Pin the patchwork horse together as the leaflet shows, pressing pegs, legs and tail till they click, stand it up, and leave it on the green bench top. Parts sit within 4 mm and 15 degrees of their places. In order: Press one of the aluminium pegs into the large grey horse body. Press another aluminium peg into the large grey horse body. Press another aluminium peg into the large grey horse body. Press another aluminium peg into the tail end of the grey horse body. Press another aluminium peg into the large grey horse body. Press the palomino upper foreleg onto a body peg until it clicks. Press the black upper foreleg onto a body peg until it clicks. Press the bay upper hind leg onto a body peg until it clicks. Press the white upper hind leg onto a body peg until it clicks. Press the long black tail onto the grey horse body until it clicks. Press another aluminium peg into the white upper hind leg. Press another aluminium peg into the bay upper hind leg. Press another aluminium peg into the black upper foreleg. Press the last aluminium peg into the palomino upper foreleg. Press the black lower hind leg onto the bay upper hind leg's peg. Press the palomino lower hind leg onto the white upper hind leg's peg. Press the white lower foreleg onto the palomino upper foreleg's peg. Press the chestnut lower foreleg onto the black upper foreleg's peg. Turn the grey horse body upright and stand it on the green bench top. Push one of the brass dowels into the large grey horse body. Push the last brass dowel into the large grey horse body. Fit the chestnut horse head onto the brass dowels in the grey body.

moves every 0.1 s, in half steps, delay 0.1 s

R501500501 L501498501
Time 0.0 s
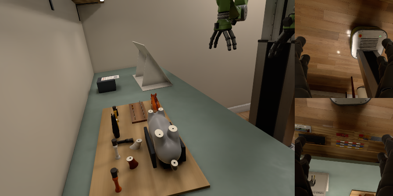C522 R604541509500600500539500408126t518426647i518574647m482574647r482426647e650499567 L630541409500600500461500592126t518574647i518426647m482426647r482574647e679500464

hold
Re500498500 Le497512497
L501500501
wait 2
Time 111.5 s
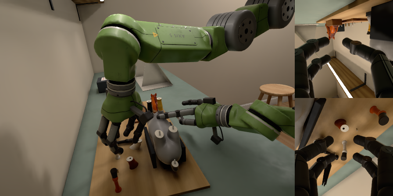C522 R478568342483597516431500428033t518475647i518524646m482525647r482476647e555510372 L521570381436522573424493436021t518504645i518467647m482467646r482607625e636560320

R500522500
R500512500
hold
hold
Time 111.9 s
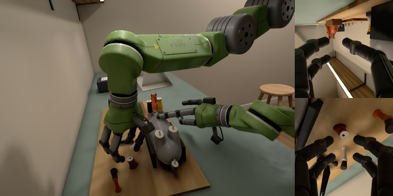C522 R478574342483597515431499428033t518475647i518524646m482525647r482476647e555512372 L521570381436522573424493436021t518504645i518467647m482467646r482607625e636560320

hold
R500510500
R500522500
R500524500
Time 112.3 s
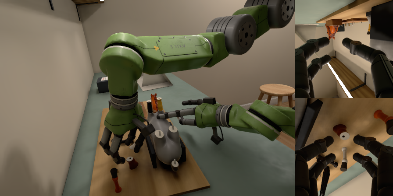C522 R478575342483597515431499427033t518475647i518524646m482525647r482476647e555512372 L521570381436522573424493436021t518504645i518467647m482467646r482607625e636560320

R500518500498500500500
R502512502
R500508502
R500504500
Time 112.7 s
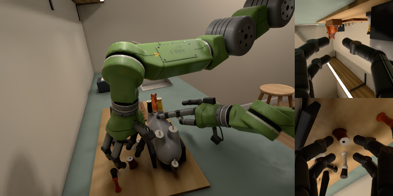C522 R478579342483597514431499427033t518475647i518524646m482525647r482476647e555513372 L521570381436522573424493436021t518504645i518467647m482467646r482607625e636560320

hold
hold
Rt500505500i500496500m500495500r500505500
hold
Rt500505500i500496500m500495500r500505500
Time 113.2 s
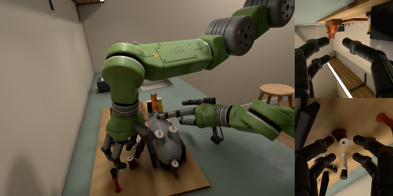C522 R478579342483598514431499427030t518477647i518523646m482523647r482477647e555513372 L521570381436522573424493436021t518504645i518467647m482467646r482607625e636560320

Rt500505500i500496500m500494500r500505500
Rt500505500i500496500m500495500r500505500
Rt500505500i500496500m500494500r500505500
Rt500505500i500496500m500494500r500505500
